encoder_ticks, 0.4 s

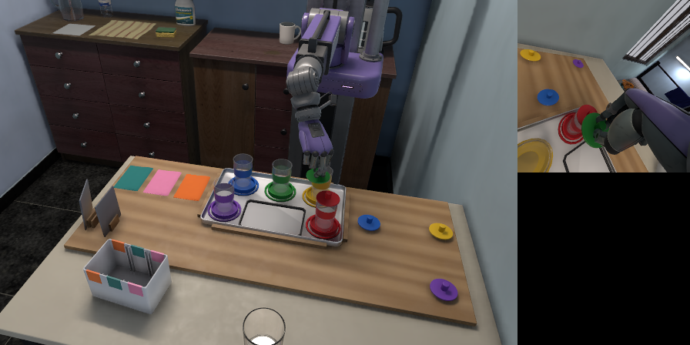R joints -2 92 76 22 -62 -39, 689 98 1026, 1 0 -100, 81 59 0, 8, tips 16 36 122, 24 60 122, 6 57 123, -8 28 64, -17 31 56. Torso joints 704. Base. Camera 1564 181 1662, -77 -22 -60, -29 96 2
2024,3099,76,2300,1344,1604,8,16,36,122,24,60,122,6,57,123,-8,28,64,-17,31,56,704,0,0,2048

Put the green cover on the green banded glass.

2135,3083,36,2398,1261,1391,0,17,49,117,23,54,121,6,50,120,-8,28,63,-17,31,58,704,0,0,2048
